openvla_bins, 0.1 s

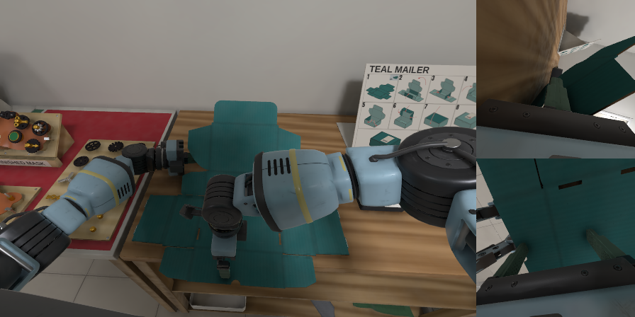R -27 220 542, 0 70 71, 4 -71 70, 109. L -95 -3 692, 97 -2 24, 15 -70 -70, 0. Base. Head 9 46. Camera 1358, 0 -69 -72

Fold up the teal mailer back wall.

128 128 128 128 128 128 253 130 125 122 128 136 130 0 128 128 128 128 128
